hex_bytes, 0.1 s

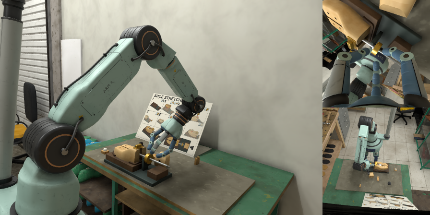R -9 352 871, -59 78 -21, 60 26 -76, 36, tips 0 -26 147, 22 13 147, -22 13 147. Base. Camera 465, 1 20 98, 100 -5 0

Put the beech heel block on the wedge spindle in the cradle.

80F7CC7A57FA8B58E57DF8007E78008178098007E980B801800800800
